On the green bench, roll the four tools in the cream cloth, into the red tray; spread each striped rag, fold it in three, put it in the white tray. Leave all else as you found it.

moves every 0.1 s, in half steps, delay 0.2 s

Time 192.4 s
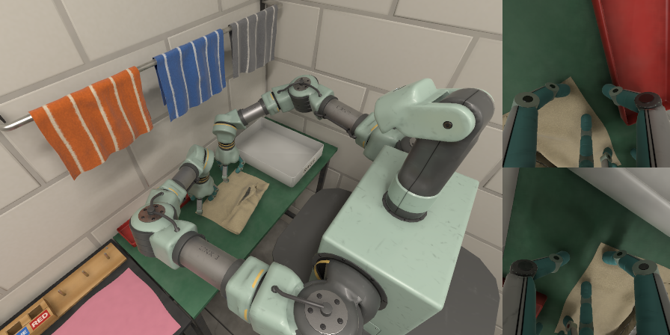C545 R473696436496600503577505437052t500466646i528516646m470517646e541610438 L450696400485599509413483545051t500533646i529484646m470483646e449622326

R503502497t500503499i496498499m505498499 Lt500499500i499500500m502500500
R503502497t500508498i490495497m511494497 L503502499t500493498i493504498m510504497
R502502494t500501500i500500501m501500500 L504500500t500503502i504497503m497498502
R502500494t500506499i493496498m508496498 Lt500498500i497502500m504502500
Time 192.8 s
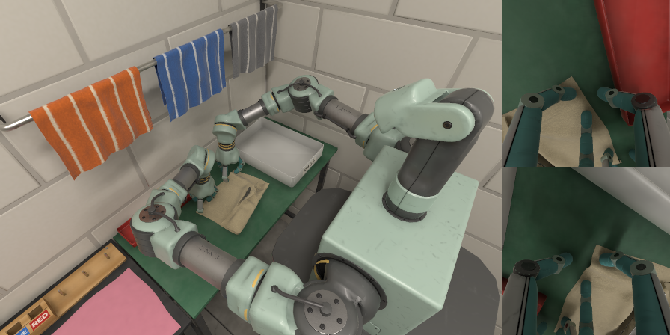C545 R473697435496600503577505437038t500472645i522513644m475514645e541610438 L451696400485599509412483545036t500527645i522488644m477487644e449622327

R502498494t500498502i504502502m499501502 L504500500t500502502i503498503m498499503
R502500494t500503500i497498500m503499500 L504502500t500496499i497501500m503501500
R502500494t500499501i503502502m499501502 L504502500t500499501i502498502m499499502
R502502494t500503499i497498500m503499500 L506504500t500496499i495502499m504502499
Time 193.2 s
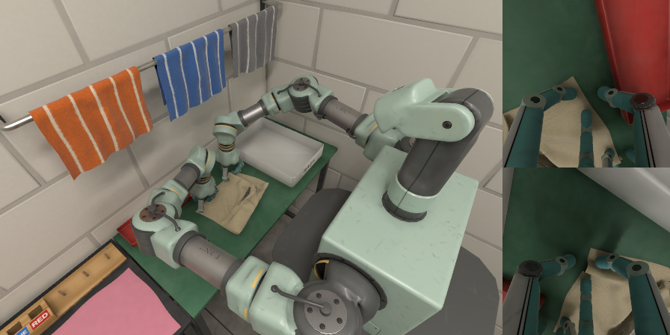C545 R473697435496600504577506437036t500473646i521512645m477512645e541610438 L451696400485598509412483545035t500527646i522489645m479488645e450622327

R502502494t500509497i489494496m511494496 Lt500499501i501498502m499499502
R500502494t500500501i501501501m499501501 L504504500t500496499i495501499m504502499
Rt500504499i495498499m506497499 L505504498t500499501i501498502m499498502
R500498494t500498502i504503503m497502503 L505504498t500496499i495501499m504502499
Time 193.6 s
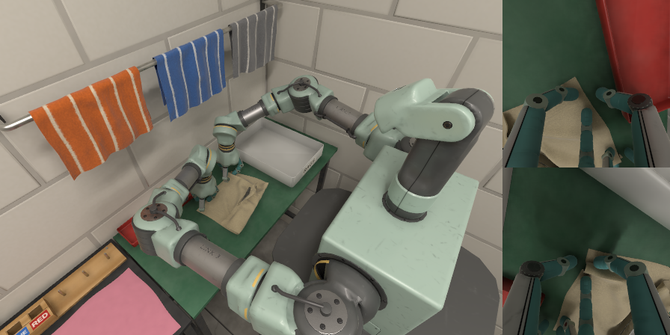C545 R473697434496600504577506437023t500479644i515508643m483509643e541611438 L452696400485599509412483545029t500524646i519490645m481490645e450622327

R502500494t500502500i499500501m501500501 L505502498t500499501i501498502m499498502
R502500494t500508498i491495497m508496497 L504504500t500495498i496501499m504501499
R502502494t500501500i501501501m499501501 L504502500t500499501i501498502m499498502
R502502494t500506498i493496498m507496498 L504504500t500496498i496502499m504501499
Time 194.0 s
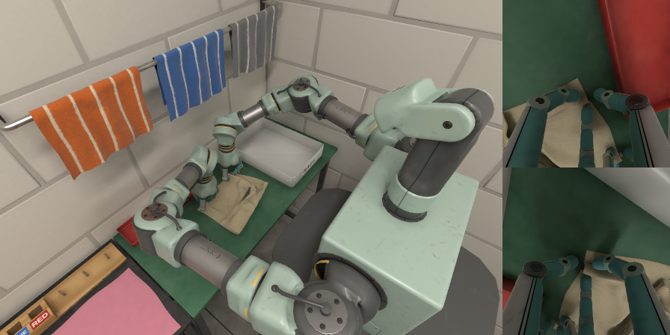C545 R473697434496600504577506437021t500480645i515508644m484509644e541610438 L453696401485598509412483545023t500521646i517491644m483492645e450623328

R500500494t500498502i505503503m497502503 L505502498t500500501i501498502m499498502
Rt500502499i498499500m501500500 Lt500496499i496501499m504501499
R502500494t500498502i504503503m497502503 L505502498t500489495i487506493m513506493
R502502494t500505499i495498499m504498499 Lt500497501i500499502m501499502
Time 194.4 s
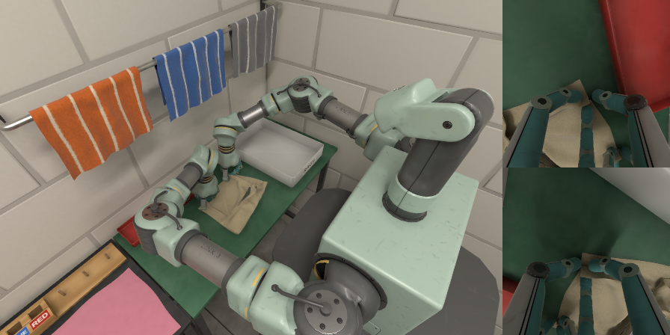C545 R473697433496600504577506437015t500482645i512506644m487507644e541610438 L453696401485598509413483545018t500519646i514493644m486493644e450623328

R503500493t500514493i484491490m516491491 L504500500t500497499i497502499m504502499
Rt500503501i501501503m499501503 L504498500t500504504i506497505m495497505
R500500494t500505498i495497498m506497498 L504502500t500497499i497502500m503501500
R500500494t500514493i483491489m518491489 L504502500t500486493i484509490m516509490
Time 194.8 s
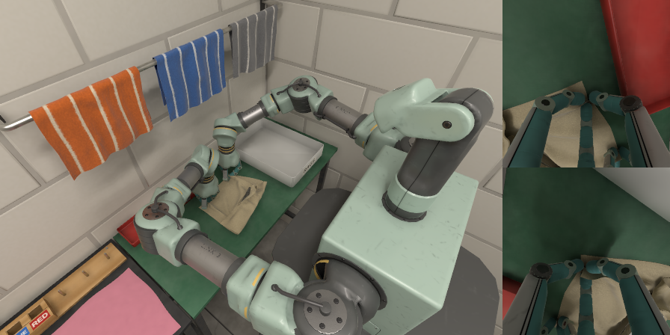C545 R473697432496600504577506437005t500488643i508504642m491504643e541610438 L454697401485598509413483545007t500514645i510495643m491495643e451623328

Rt500526482i470484473m530483473 L504504500t500497501i501499503m500499503
R502502494t500526483i469484472m530483473 L504502500t500501501i502498502m498498502
R502500494t500522485 L504502500t500489494i487506493m512506493
R500502494 Lt500475484i473514479m526514478
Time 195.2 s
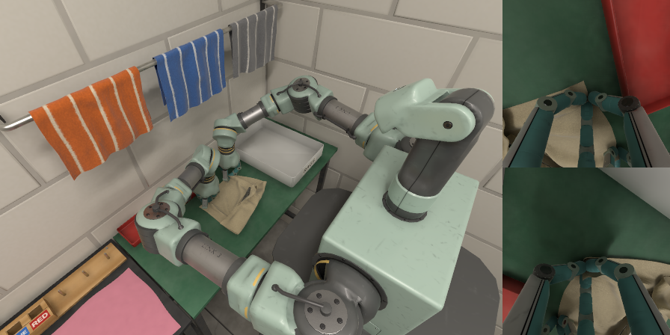C545 R473697432496600504577506437001t500492642i508502643m492504642e540611438 L454697401485598509413483545005t500513646i509496644m492496644e451623329

L505504498t500470479i467517470m532517470
Lt500472480i469517471m531517471
Li469516472m531516472
L501502498
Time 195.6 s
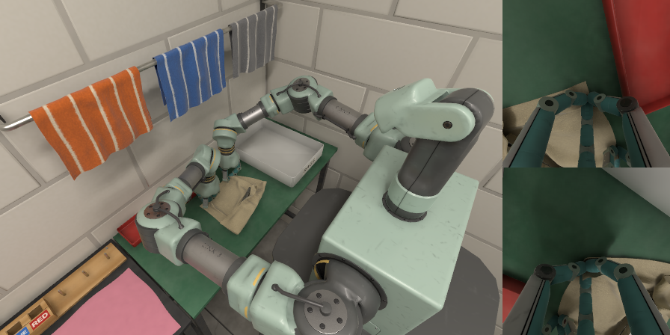C545 R473697431496600504577506437000t500493642i508502643m492504642e540610438 L455697402485598509412483545001t500510645i508498643m493498642e451623329

L501502498i469515473
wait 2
R502492496 L501498498
R503484497 L501492498
R503478497 L501486498
R502474496 L501482498m529514474
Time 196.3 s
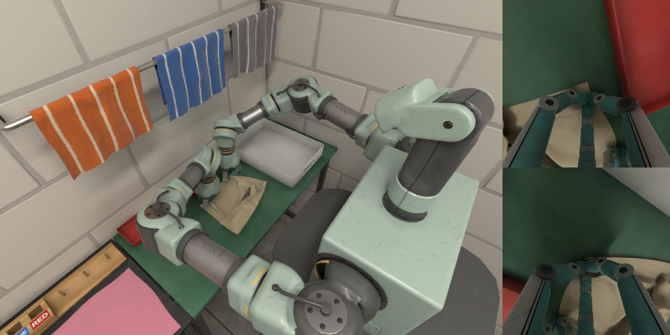C545 R473697431496600504577506437000t500493642i508502643m492504642e540610438 L455697402485598508412483545000t500510645i508500642m494499642e451623329

R502476496503500503500 L501480498t500478484i469509475m525516476
R501478498504500506500 L501480498m519517479
R502482501504500506500 L498482499t500505504i501489506m488500508
Lt500504505i499490506m489501509
